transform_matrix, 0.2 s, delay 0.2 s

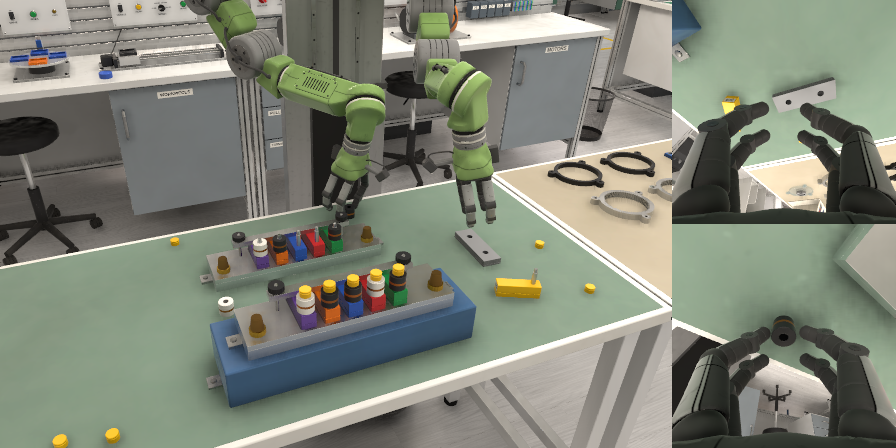R 248 -43 28, -15 -15 -98, 71 -71 0, 32, tips 18 -22 147, 18 25 147, -18 27 147, -18 -27 147. L 479 178 114, 5 21 -98, -98 20 0, 34, tips 18 25 147, 18 -25 147, -18 -24 147, -18 25 147. Base. Camera 1384 -276 680, -84 16 -52, 19 98 0
right matrix: 0.693 0.706 -0.149 0.248 0.690 -0.709 -0.149 -0.043 -0.210 0.001 -0.978 0.028; gripper: 0.032; thumb: 0.018 -0.022 0.147; index: 0.018 0.025 0.147; middle: -0.018 0.027 0.147; ring: -0.018 -0.027 0.147
left matrix: -0.197 -0.979 0.046 0.479 -0.956 0.202 0.211 0.178 -0.216 -0.002 -0.976 0.114; gripper: 0.034; thumb: 0.018 0.025 0.147; index: 0.018 -0.025 0.147; middle: -0.018 -0.024 0.147; ring: -0.018 0.025 0.147
base: 0.000 0.000 0.000

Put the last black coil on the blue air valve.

right matrix: 0.692 0.706 -0.149 0.248 0.690 -0.708 -0.149 -0.043 -0.211 0.001 -0.978 0.028; gripper: 0.022; thumb: 0.018 -0.019 0.147; index: 0.018 0.018 0.148; ring: -0.018 -0.026 0.147
left thumb: 0.019 0.025 0.146; middle: -0.018 -0.025 0.147
